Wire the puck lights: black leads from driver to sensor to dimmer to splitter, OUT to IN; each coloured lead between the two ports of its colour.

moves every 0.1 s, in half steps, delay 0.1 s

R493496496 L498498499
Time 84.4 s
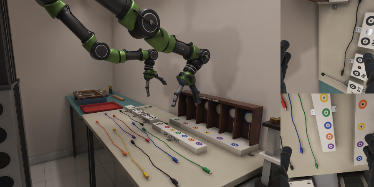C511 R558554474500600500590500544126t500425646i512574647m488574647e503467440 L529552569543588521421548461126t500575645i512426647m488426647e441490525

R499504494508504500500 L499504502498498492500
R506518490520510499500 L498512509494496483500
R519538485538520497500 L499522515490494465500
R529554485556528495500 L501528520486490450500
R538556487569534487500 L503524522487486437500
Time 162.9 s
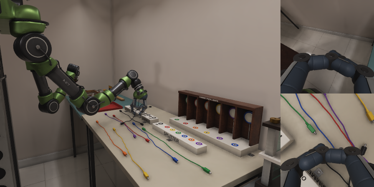C511 R498582529492595469401494509000t500489646i512478597m488525647e429563491 L336560646423557527555539574000t500511645i512521598m488475646e342581563

R482428391480450493500
R482452385465446500500
R483470387458446506500
R484478391453446509500
R482484393451446510500
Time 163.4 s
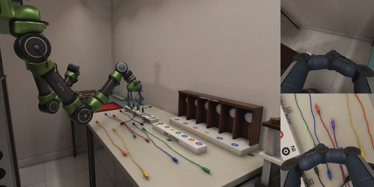C511 R495567507510590459403499475000t500489646i512478597m488525647e422571481 L336560646423557527555539574000t500511645i512521598m488475646e342581563

R482484393451446510500
R482486391451448510500
R480484385449450510500
R481484379449454510500
R481484381455464509500
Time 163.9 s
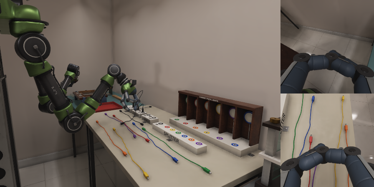C511 R491564484525572436421478443000t500489646i512478597m488525647e413577470 L336560646423557527555539574000t500511645i512521598m488475646e342581563

R483484387465476509500
R485486405479490505500
R488490425490502500500
R492494450
R496496474500506498500
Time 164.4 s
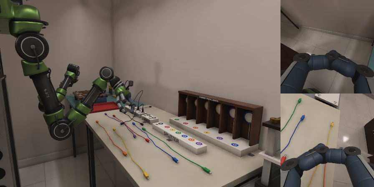C511 R488560461534558426432460438000t500489646i512478597m488525647e405581460 L336560646423557527555539574000t500511645i512521598m488475646e342581563

hold
hold
hold
R495502524500494500500
R494506553502490501500
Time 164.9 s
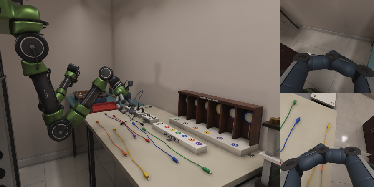C511 R488560458532557425430461440000t500489646i512478597m488525647e404581459 L336560646423557528555539574000t500511645i512521598m488475646e342581563

R491510591514496499500
R490514618528506497500
R489516632540518494500
R489516632548528494500
R490514628550534496500
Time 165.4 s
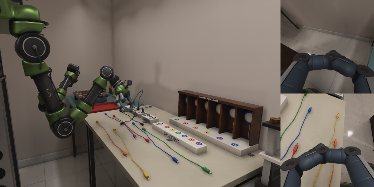C511 R486562477532566432429469436000t500489646i512478597m488525647e407580465 L336560646423557528555539574000t500511645i512521598m488475646e342581563

R491512622551540498500
R492512617551544500500
R493512613549546500500
R493514613548548501500
R493514613546550503500
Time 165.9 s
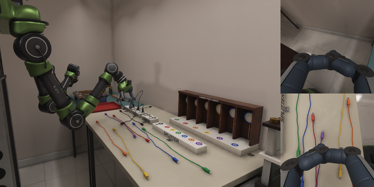C511 R484566504517587453412491453000t500489646i512478597m488525647e415575477 L336560646423557528555539573000t500511645i512521598m488475646e342581563

R491514615546550503500
R492516617544550504500
R491524622538550505500
R489536622529550509500
R486562611518548514500
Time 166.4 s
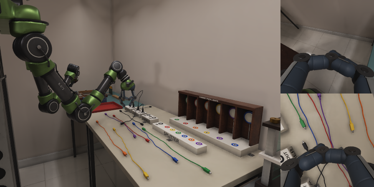C511 R482570530502598479401499487000t500489646i512478597m488525647e420569488 L336560646423557528555539573000t500511645i512521598m488475646e342581563

R485586592503546520500
R488596561483534525500
R493588531466520531500
R497564511453508536500
R499540502448504541500
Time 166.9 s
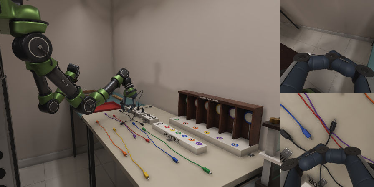C511 R479587548481596478403485516000t500489646i512478597m488525647e424561498 L336560647423557528555539573000t500511645i512521598m488475646e342581563

R500520500448502539500
R500512498455500536500
R499508496463498527500
R499506494474500521500
R497502495484500512500
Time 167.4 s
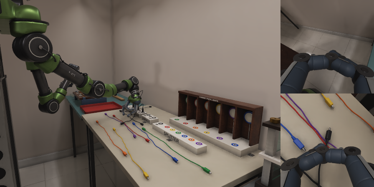C511 R479592549457574448410466527000t500489646i512478597m488525647e435541513 L336560647423557528555539573000t500511645i512521598m488475646e342581563

R497500495
hold
hold
hold
hold
hold
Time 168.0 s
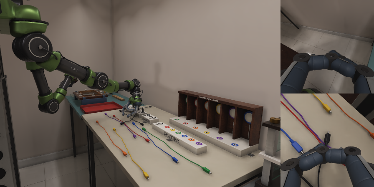C511 R479593548453568443412464529000t500489646i512478597m488525647e438532517 L336560647423557527555539573000t500511645i512521598m488475646e342581563

hold
R497498495
hold
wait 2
R496502491
R492508485500498500500
